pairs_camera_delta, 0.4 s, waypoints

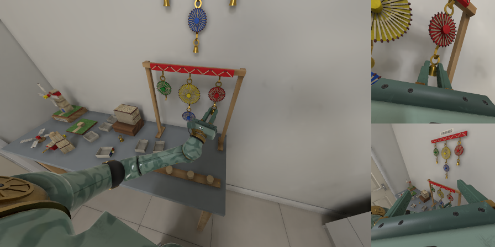R 213 -136 31, -54 -50 67, 83 -44 34, 110. L 123 -54 562, 51 -80 32, 82 35 -45, 18. Base. Head 24 42. Camera 585, 0 -74 -67

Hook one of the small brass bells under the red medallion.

R: position x=+0 y=+0 z=+0 | L: position x=+0 y=+0 z=+0 rotation rx=-0.2 ry=-0.3 rz=-0.3 grip=+13 | base forward=+0 left=+0 turn_left=+0.0
